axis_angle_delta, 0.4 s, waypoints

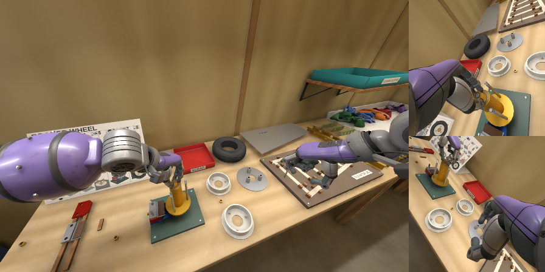R 420 -263 1067, 0 1 -100, 71 71 0, 20, tips 17 23 106, 17 71 107, 6 43 74, -10 40 66. L 454 108 1004, -1 1 -100, -89 45 1, 13, tips 15 -33 124, 24 -62 126, 6 -61 125, -10 -41 64. Base. Head 1 33. Camera 160 2 1373, 84 2 -54, 2 -100 0

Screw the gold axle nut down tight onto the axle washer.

right position: 0.0 0.0 0.0; gripper: 2.0; thumb: 0.0 0.0 0.0; index: 0.0 0.0 0.0; middle: 0.0 0.0 0.0; ring: 0.0 0.0 -0.1
left position: 0.0 0.1 0.1; rotation: -0.01 0.00 -1.00 43.6; gripper: 0.0; thumb: 0.1 -1.2 -0.4; index: -0.2 1.2 -0.4; middle: 0.0 0.8 -0.3; ring: 0.0 0.0 -0.4
base: 0.0 0.0 0.0
head: 0.1 -0.1
